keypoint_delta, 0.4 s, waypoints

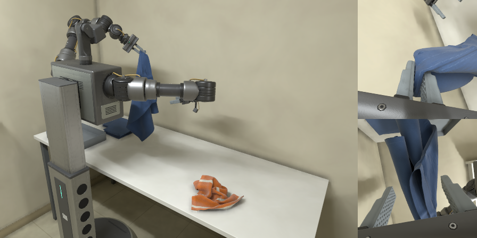R -8 474 1554, -84 32 43, -43 6 -90, 71. L -219 206 1675, 80 59 4, -59 80 -11, 11. Base. Camera 850, 1 36 93, 100 -4 0

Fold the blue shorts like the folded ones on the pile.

R496504511493502489500494496 L500499510502498483497506479 B500500500
